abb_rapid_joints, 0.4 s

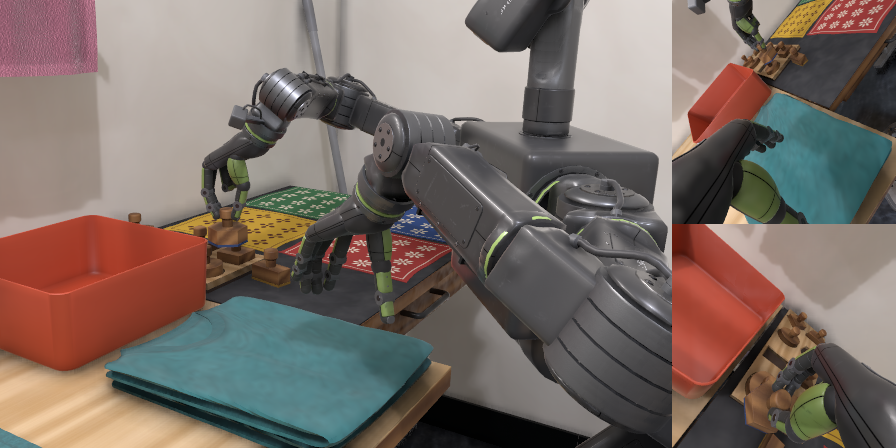R joints 108 52 -90 120 71 -103 97, 456 -236 895, 0 2 -100, 83 -56 -1, 16, tips 15 29 124, 24 60 125, 6 62 125, -10 43 56, -22 42 51. L joints 91 70 -63 141 -76 71 -166, 298 151 892, 0 0 -100, -50 87 0, 96, tips 15 12 123, 21 -106 124, 4 -106 125, -13 -107 122, -28 -104 102. Torso joints 227. Base. Camera 420 926 1201, -12 -95 -27, -99 12 2
T_ROB_R: MoveAbsJ [108.2,52.2,-89.9,120.3,70.5,-102.7,97.1], vmax, fine, tool0;
T_ROB_R: g_MoveTo 16.4;
T_ROB_R: Set_thumb [15.0,29.5,124.3];
T_ROB_R: Set_index [23.7,60.2,125.4];
T_ROB_R: Set_middle [6.0,61.6,125.3];
T_ROB_R: Set_ring [-10.1,43.1,55.9];
T_ROB_R: Set_little [-21.8,41.6,51.5];
T_ROB_L: MoveAbsJ [91.1,69.9,-63.5,140.7,-76.5,70.9,-165.8], vmax, fine, tool0;
T_ROB_L: g_MoveTo 96.0;
T_ROB_L: Set_thumb [15.0,12.0,123.1];
T_ROB_L: Set_index [21.1,-105.7,124.2];
T_ROB_L: Set_middle [4.0,-106.2,125.3];
T_ROB_L: Set_ring [-12.6,-106.9,121.5];
T_ROB_L: Set_little [-28.1,-104.4,102.2];
Set_torso [226.5];
Set_base [0.0,0.0,0.0];

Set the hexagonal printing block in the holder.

T_ROB_R: MoveAbsJ [106.4,57.2,-90.3,111.7,66.3,-98.2,86.7], vmax, fine, tool0;
T_ROB_R: g_MoveTo 1.9;
T_ROB_R: Set_thumb [17.0,51.5,117.3];
T_ROB_R: Set_index [21.8,48.9,121.4];
T_ROB_R: Set_middle [5.5,51.4,120.6];
T_ROB_R: Set_ring [-10.4,42.7,55.9];
T_ROB_R: Set_little [-21.1,40.7,52.3];
Set_base [0.2,-0.1,0.0];
